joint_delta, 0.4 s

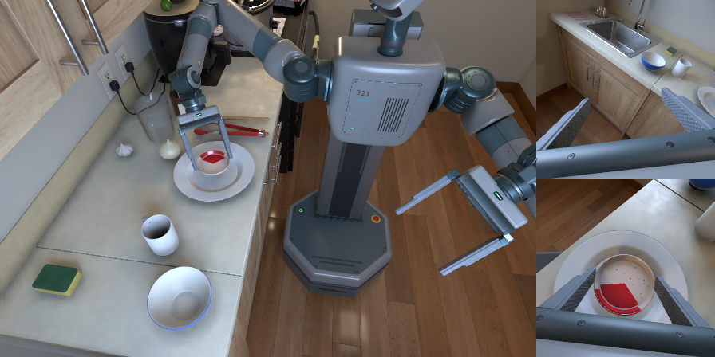R joints 70 135 -84 137 -61 45 -45, 260 -500 66, 49 33 -81, 56 -83 0, 107. L joints 62 33 -29 128 -105 82 41, 574 49 243, 43 -75 -50, -68 -63 36, 128. Torso joints 666. Camera 940 -197 819, -64 -11 -76, -15 99 -2

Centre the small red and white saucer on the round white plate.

R500494466501479478494490 L500500500501500500501500
